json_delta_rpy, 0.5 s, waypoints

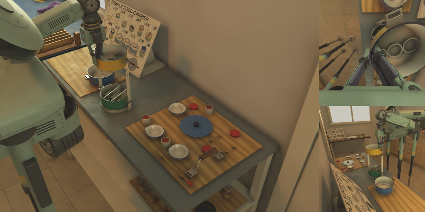R 524 318 1033, 0 0 -100, 100 -1 0, 6. Base. Camera 36 -776 1742, 46 63 -63, 80 -59 0

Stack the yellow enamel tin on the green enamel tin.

{"arm": {"position": {"x": 0.2, "y": -0.3, "z": -95.6}, "rotation": {"roll": -0.2, "pitch": -1.1, "yaw": 0.0}, "grip": 0.00}}
